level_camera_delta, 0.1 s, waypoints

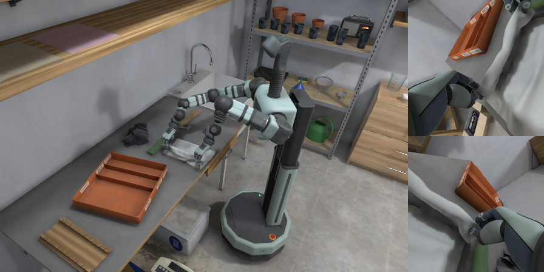R -182 1128 1310, -9 99 -11, -60 -14 -79, 0, tips 14 40 101, 20 49 105, 4 47 104, -11 43 102. L 9 1129 1199, -1 100 -3, 74 3 68, 0, tips 10 -45 99, 19 -48 105, 2 -49 105, -11 -42 102. Base. Camera 2039, 2 62 78, 100 -3 0

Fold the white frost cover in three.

R502499503500500499500t504525484i497480490m500492496r500501500 L502499503500498500501t507481487i497520490m502510495r500500500 B485479500
